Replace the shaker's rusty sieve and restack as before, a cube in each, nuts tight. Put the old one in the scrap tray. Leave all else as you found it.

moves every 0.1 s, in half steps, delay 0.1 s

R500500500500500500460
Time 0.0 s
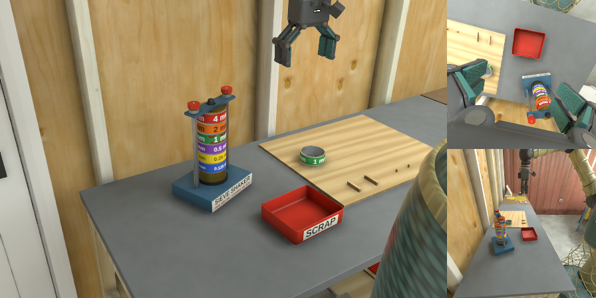C528 R547574497500600500411500455112e648487440

R489500506500512500460
R474500518500530500460
R450500533500556500460
R432502547500578500474e397488497
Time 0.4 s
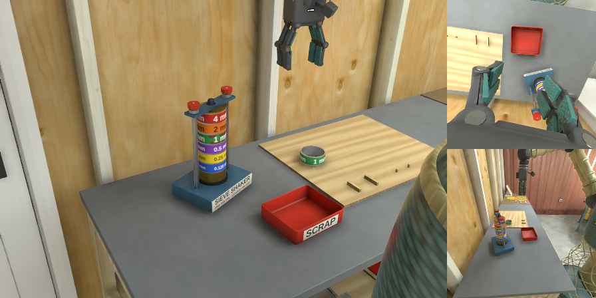C528 R544574500499600499405499470067e644485440

R421502555502592499500e379494498
R418506559502598499500e369500496
R414512561502602499500e366510498
R414516561503600501500e369522501
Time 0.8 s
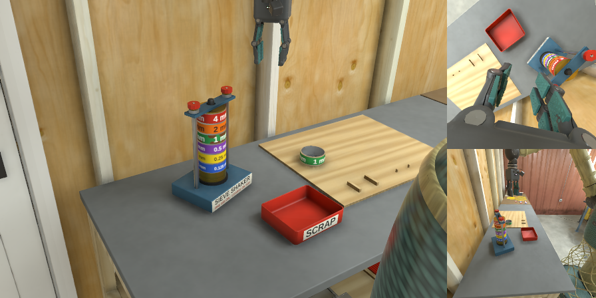C528 R524576514500600499412501548046e611485439

R418526559503600501500e375532502
R421536557503602501500e377544506
R431548550503598501500e390548506
R443562541503596501500e403550505
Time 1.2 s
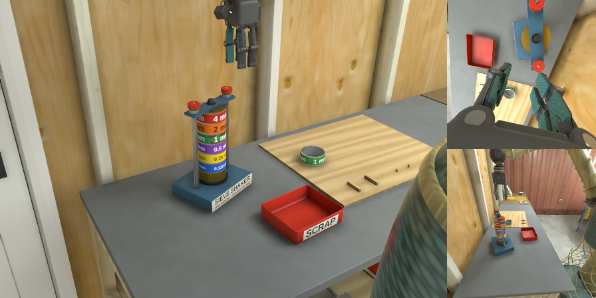C528 R509582525500600499460501592046e591491440

R462562527503572501500
R484552513501542502500
R497530504501518502500
R502512499
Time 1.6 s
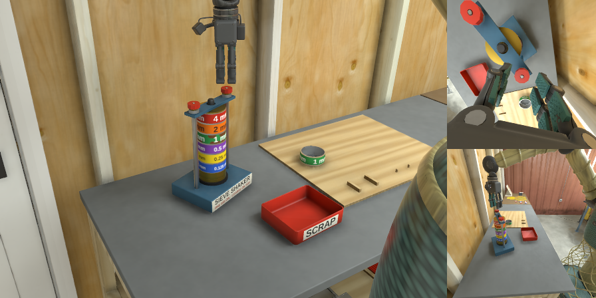C528 R502594530500600499505501600046e575501442

hold
hold
R500502500
R500514500
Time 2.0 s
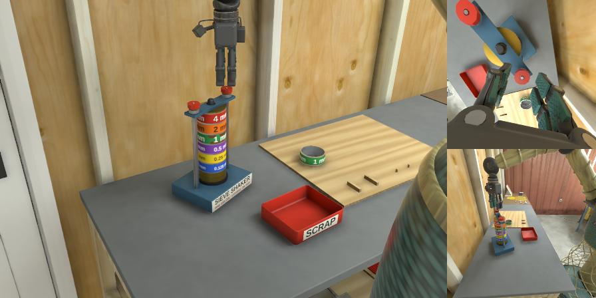C528 R502595530500600500505500600046e575501442

R500526500500498500500
R498532501500496500500
R499530503
R500516500
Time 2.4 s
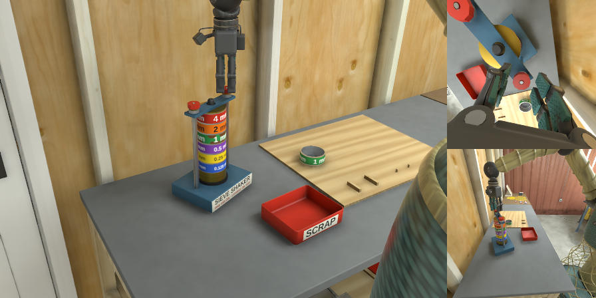C528 R502600530500600500504500600046e574502443

R501504497
hold
hold
R500500500500500500474
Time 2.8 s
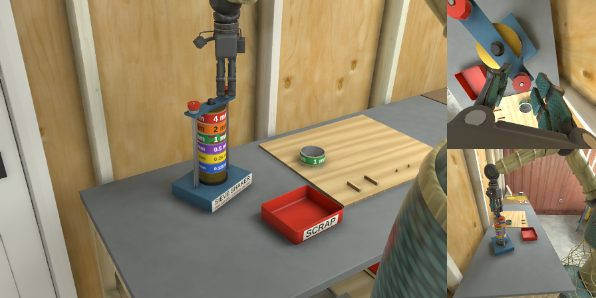C528 R502602530500600500504500600046e574503443

hold
hold
hold
R500498500500492500500
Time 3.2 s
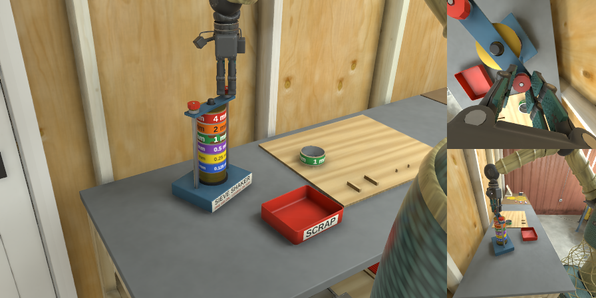C528 R502602530500600500504500600027e574503443

R500498500500454500500
R500500500500412500500e541508531
R500500500500394500490
R500500500500390500500e548516540
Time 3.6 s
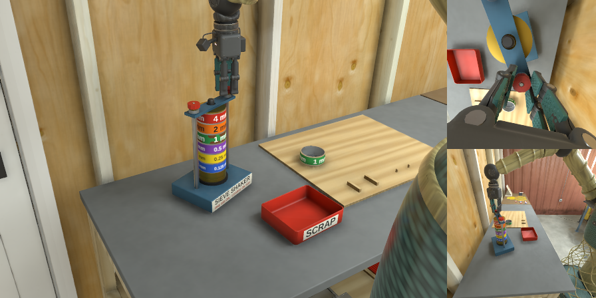C528 R502602530500600500460500592027e578504446

R500500500498390501500
R500500500498388501500
R498500501498390501500e540524538
R498500501497390499500
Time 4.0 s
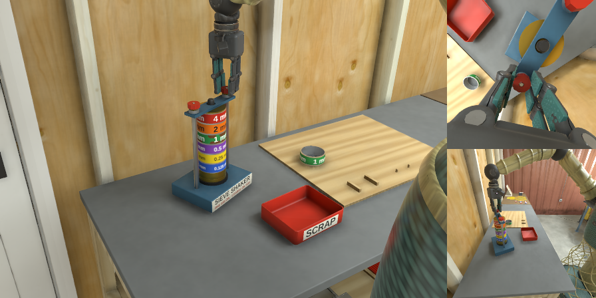C528 R502602530500600500405500531027e587507454

R498500501499390498500e536530535
R498500501500390500500
R498500501498390501500
R498500501498388501500
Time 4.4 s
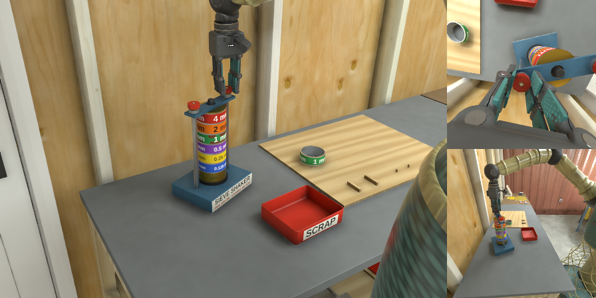C528 R502602530500600500413500451027e595513462

R498500501500390500500e529532530
R498500501500390500500
R498500501498390501500
R498500501498390501500e522532525
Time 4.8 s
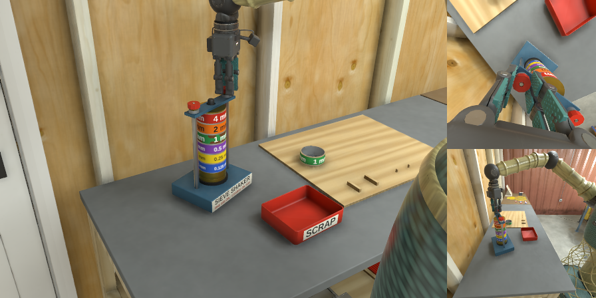C528 R502601530500600500479500402027e601519467

R498500501498392501500
R498500501498394501500e517532520
R497500499497394499500
R497500499499396498500e512532519
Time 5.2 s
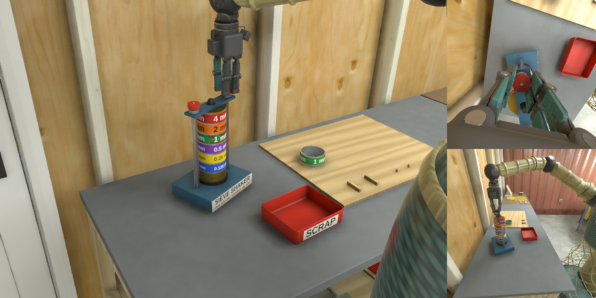C528 R502601530500600500556501417027e606525472

R497500499499394498500
R498500501497396499500
R500500500497396499500e508530516
R500500500499396498500
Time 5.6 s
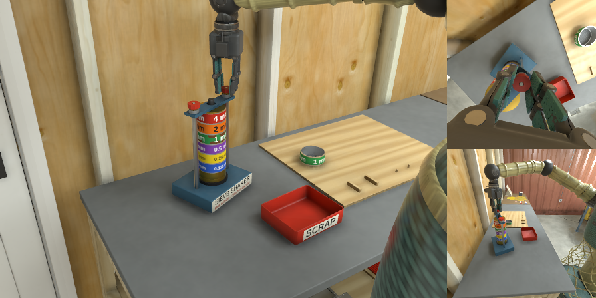C528 R502601530500600500598500482027e608531475

R500500500500422500500
R497500499500466500500
R497500499499492498500
hold
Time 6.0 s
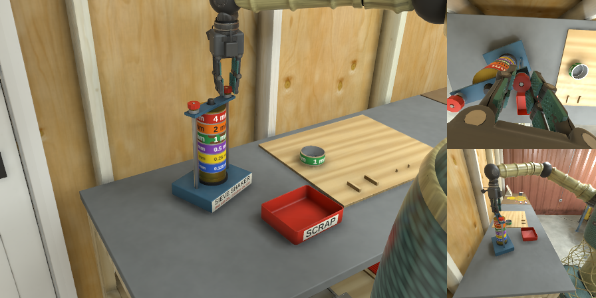C528 R502601530500600500596500527027e610535477

R500500500500500500515
R500500500500504500500
R500500500500510500500
R499502498500538500500e496496497
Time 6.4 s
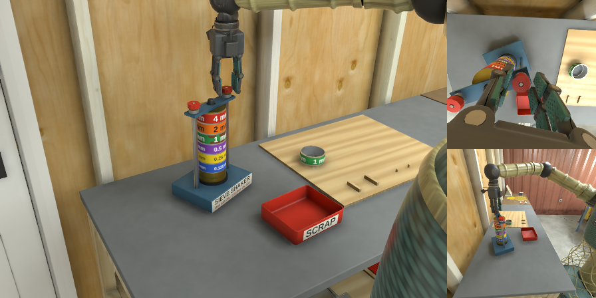C528 R502601531500600500597500526042e610535477

R498500496500574500500
R499500498500598500500e490478489
R499498498500604500500
R499500498500604500500e488476486
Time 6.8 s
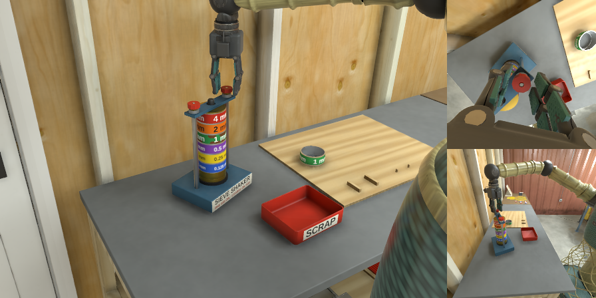C528 R502602530500600500595500470042e609532476

R500500500500606500500
R500498500500606500500e485474485
R499496498500606500500
R499500498500608500500e484472482
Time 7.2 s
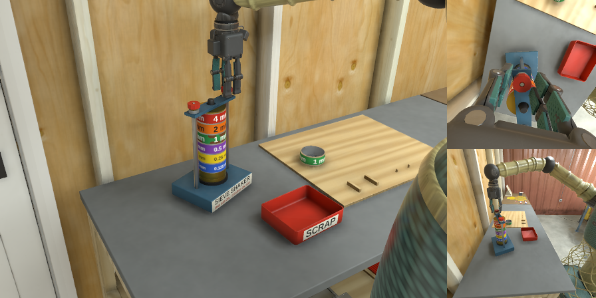C528 R502601530500600500545500410042e606526472

R500498500500608500500
R500500500500610500500e480472479
R500498500502608499500
R499500498500610500500e476472476
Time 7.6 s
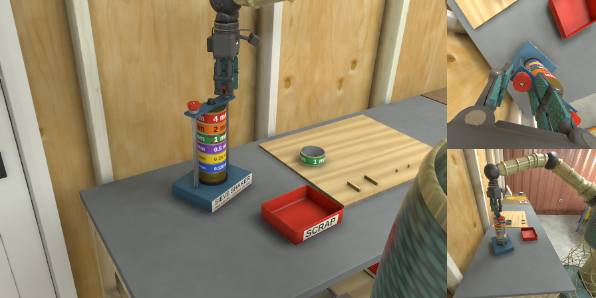C528 R502602531500600500464500407042e602520468

R499498498500610500500
R500498500500610500500e473474474
R499498498500610500500
R499498498500608500500
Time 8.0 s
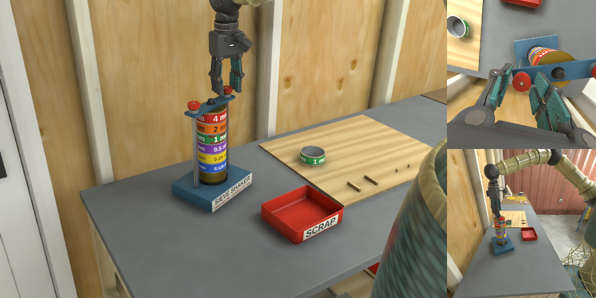C528 R502601531499600500407499463042e596513462

R500498500502608499500e466476470
R499498498502608499500
R501500497500608500500
R500498500500610500500e462480466
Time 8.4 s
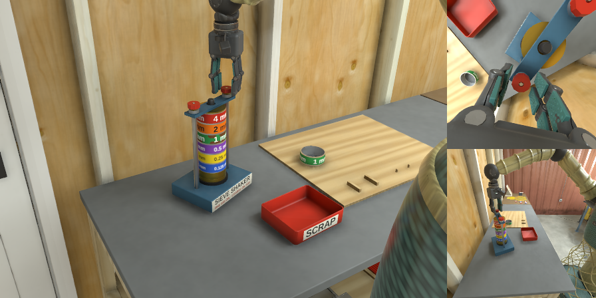C528 R502602530500600500410500543042e589508456

R499498498500610500500
R499500498500608500500
R500500500502608499500e457488466
R500498500502594499500
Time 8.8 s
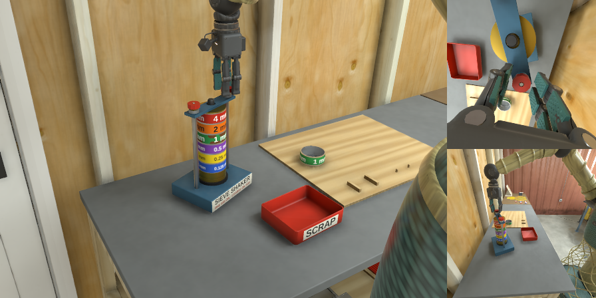C528 R502602530500600500471500596042e579504448

R500498500500552500500
hold
hold
hold
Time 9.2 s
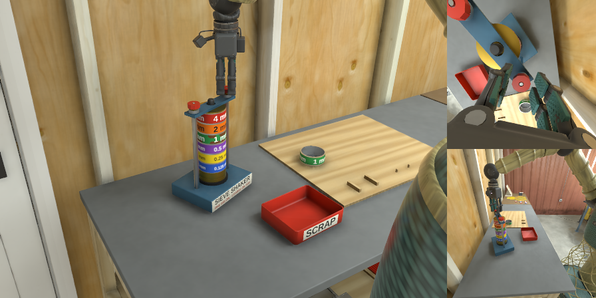C528 R502601531500600500504500600042e575503444

R499500498500494500481
R499500498500482500500
R502502499500446500500
R502502499500410500500
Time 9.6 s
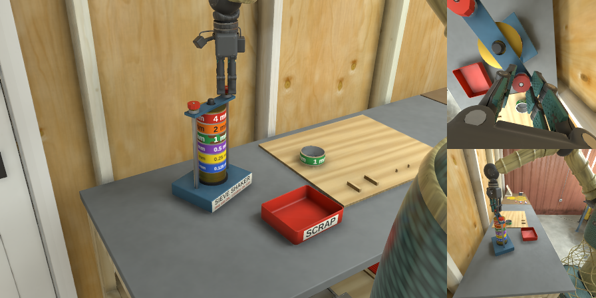C528 R502601530500600500493500600029e575503445

R502502499500392500500e547514538
R502502499500390500500
R501502502500388500490
R501502502498390501500e543524539
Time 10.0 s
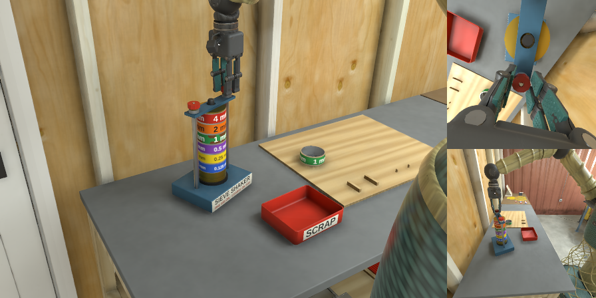C528 R502601530500600500424500565029e584505451

R501502502498390501500
R501502502499390498500e540528538
R501502502499390498500
R499502503497390499500
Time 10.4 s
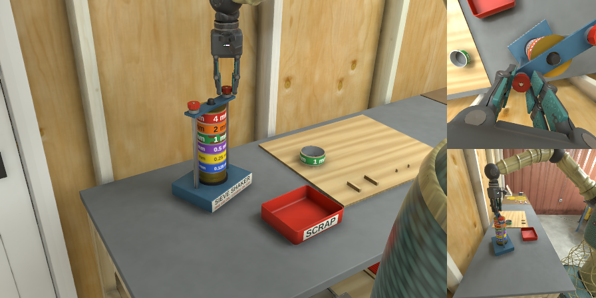C528 R502601530500600500401500487029e593510459

R499502503499390498500
R498502501500388500500e529532530
R498502501500388500500
R498502501500390500500e524534528
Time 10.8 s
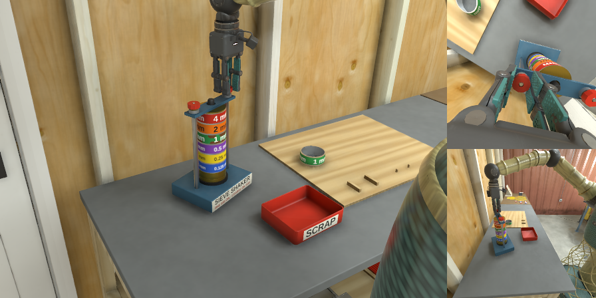C528 R502601530500600500442500418029e599516465

R498502501500390500500
R498502501500390500500
R498502501500390500500e517534525
R497504499500388500500
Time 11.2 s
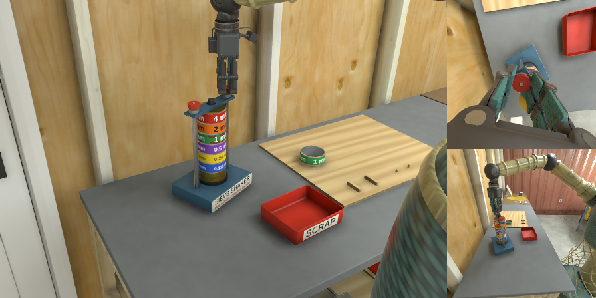C528 R502601530500600500520500402029e604522470

R497504499500390500500
R497504499499394498500e512532519
R497504499499396498500
R497504499497394499500
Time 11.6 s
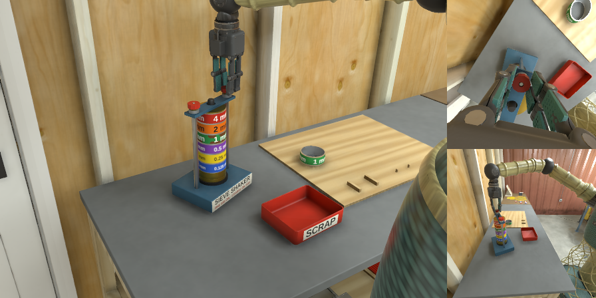C528 R502601531500600501585500448029e607528474

R499504498497394499500e508532516
R499504498499396498500
R499504498499426498500
R499504498499468498500
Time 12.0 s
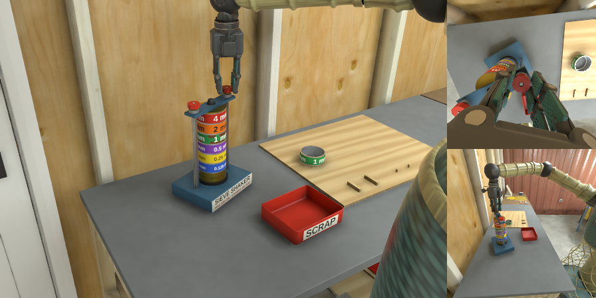C528 R502601531499600500598501520029e610534477

hold
R499504498499498498500
hold
R500500500500500500500
hold
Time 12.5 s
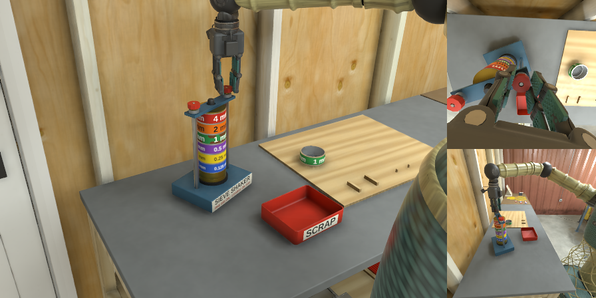C528 R502601531499600500596501527029e610535477

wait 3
R499502498500506500513
R499504498499518498500
R499502498499550498500
R499498498500584500500e493480490
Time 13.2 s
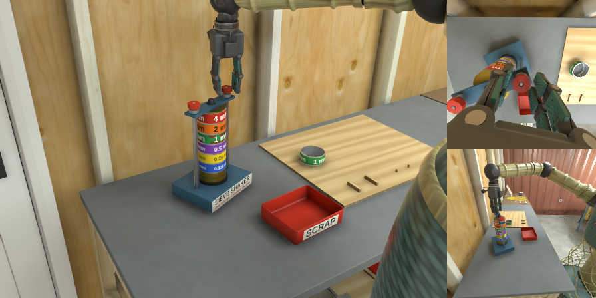C528 R502601531500600500598500521042e609534477

R499498498500600500500
R501500497500604500500e491476487
R500498500502606499500
R500500500500606500500
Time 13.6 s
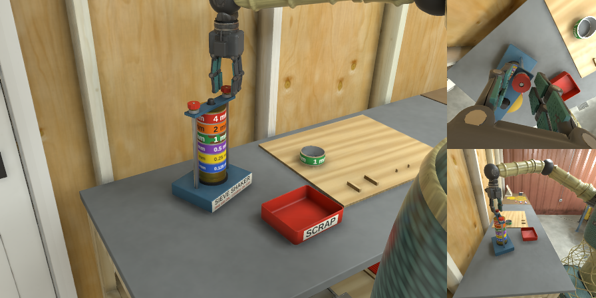C528 R502601530500600500588500453042e608529475

R499498498500606500500e487474484
R499498498500606500500
R500498500500608500500e485472481
R499498498502608499500
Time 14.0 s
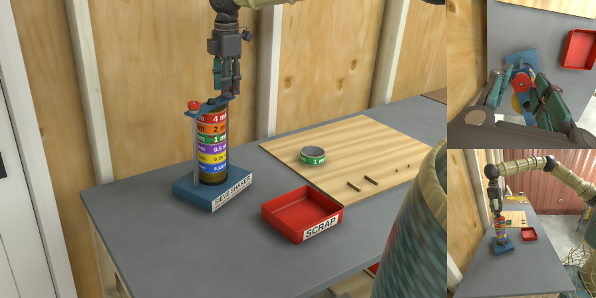C528 R502601531500600500517500401042e603522470

R499498498502608499500e479472477
R499498498500608500500
R500500500500610500500
R500498500500610500500e474472473
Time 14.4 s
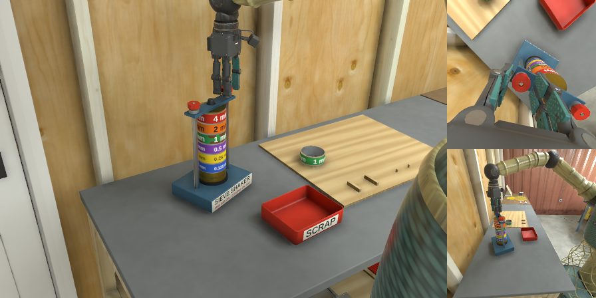C528 R502601530500600500448500415042e600517466

R499498498500608500500
R500498500502610499500e472474472
R500500500502610499500
R499500498500610500500
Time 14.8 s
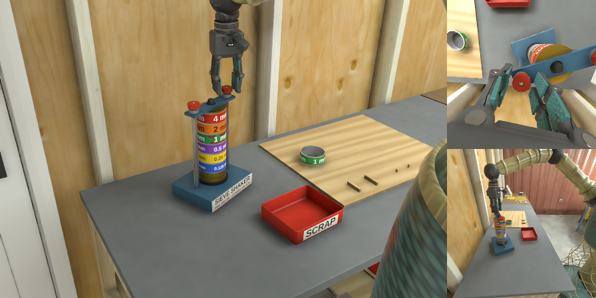C528 R502601530500600500402500481042e594511460

R499500498500608500500
R499498498500608500500e464480467
R499498498502610499500
R502500499502610499500
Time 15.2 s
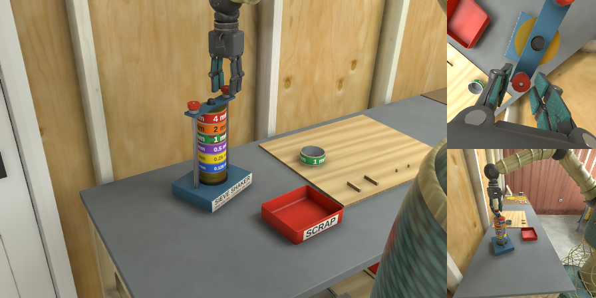C528 R502601530500600499420500560042e585506452

R500498500500610500500e459486465
R499498498500608500500
R500500500502574499500
R500500500502530499500
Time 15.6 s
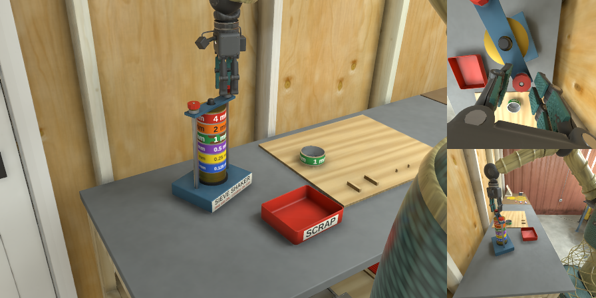C528 R502601530500600499490501599042e575503445

R500498500500506500500
hold
R500500500500500500481
R499500498500496500500
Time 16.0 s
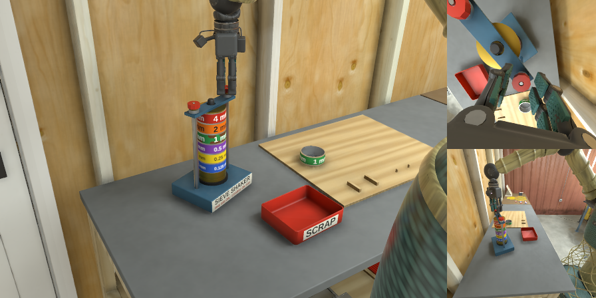C528 R502601531500600500504500600042e573503443

R499500498500488500500
R500500500500458500500e524504517
R500500500500418500500
R500500500500396500500
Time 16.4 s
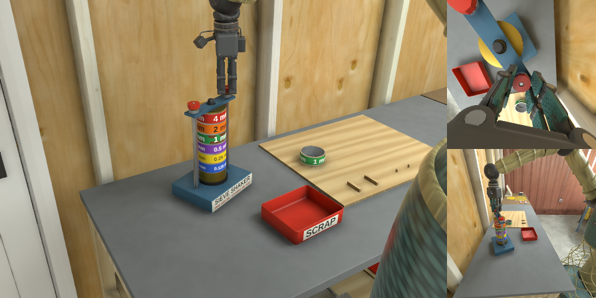C528 R502601530500600500489500599027e576503445

R500500500500392500493e549514538
R500500500498390501504
R500500500498390501500
R500500500498390501500e542522537
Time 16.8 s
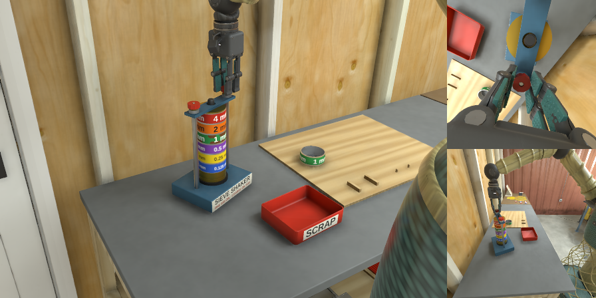C528 R502601530500600500421500561027e585506452

R500500500498392501500
R500500500497392499500e536528535
R500500500499390498500
R500500500500390500500
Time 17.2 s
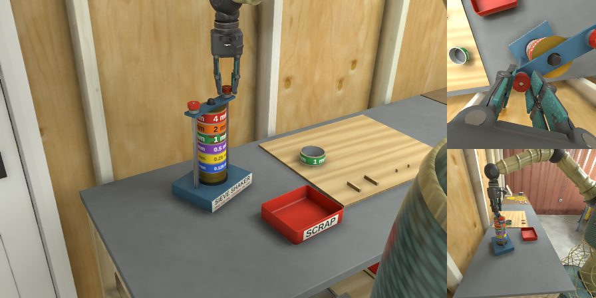C528 R502601530500600500404500473027e595512461

R500500500500392500500e530532532
R500500500500392500500
R500500500500390500500
R500500500500390500500e523532526
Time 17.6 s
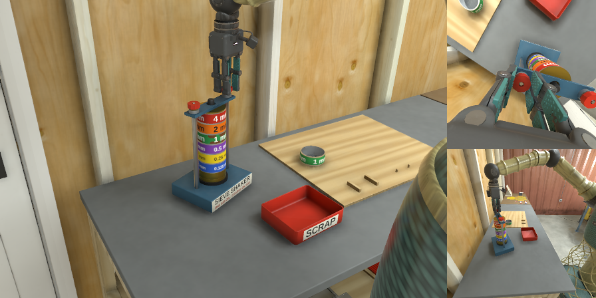C528 R502601530500600500445500416027e600517466

R500502500500390500500
R500502500499392498500
R500502500499390498500e516532521
R500502500500392500500
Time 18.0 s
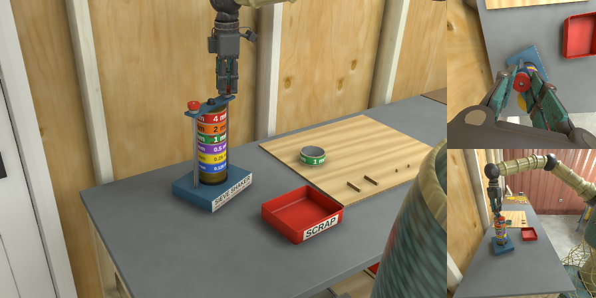C528 R502601530500600500526500403027e604523470

R500502500498394501500
R500502500497396499500e512532519
R500502500499394498500
R500502500499396498500
